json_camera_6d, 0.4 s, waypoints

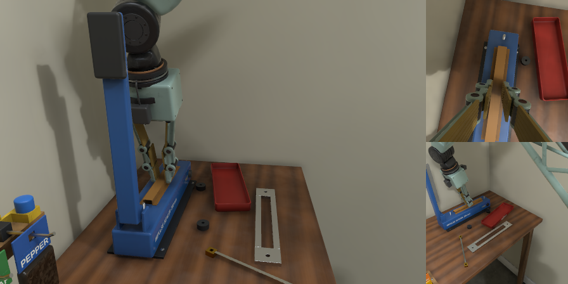R -120 67 758, 4 80 59, 99 5 -13, 20. Camera 400, 1 -95 -32
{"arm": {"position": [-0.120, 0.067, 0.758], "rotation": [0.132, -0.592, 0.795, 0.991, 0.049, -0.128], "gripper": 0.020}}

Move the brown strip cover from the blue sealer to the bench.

{"arm": {"position": [-0.117, 0.050, 0.753], "rotation": [0.132, -0.592, 0.795, 0.991, 0.049, -0.128], "gripper": 0.017}}
